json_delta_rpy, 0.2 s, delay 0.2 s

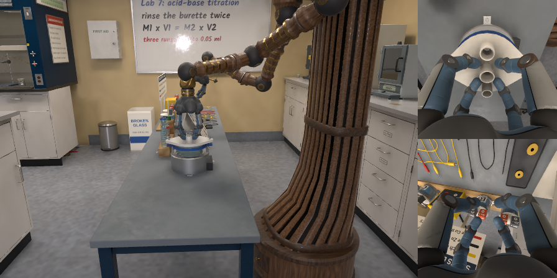R 571 -696 233, 31 -29 -91, 73 69 3, 45, tips 0 -33 179, 33 0 178, 0 32 179, -32 0 178. L 653 130 161, -1 0 -100, -75 -66 1, 48, tips 0 34 179, 34 0 179, 0 -33 179, -33 0 179. Base. Camera 707 1437 522, -11 -95 -28, -99 11 -1

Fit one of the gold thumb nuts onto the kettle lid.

{"left": {"position": {"x": -1.2, "y": 9.1, "z": 30.5}, "rotation": {"roll": 0.4, "pitch": -0.4, "yaw": 0.5}, "grip": 0.31, "thumb": {"thumb_x": 0.0, "thumb_y": 7.8, "thumb_z": 0.2}, "index": {"index_x": 8.2, "index_y": 0.0, "index_z": 0.0}, "middle": {"middle_x": 0.0, "middle_y": -8.1, "middle_z": 0.1}, "ring": {"ring_x": -8.9, "ring_y": 0.0, "ring_z": -0.1}}}
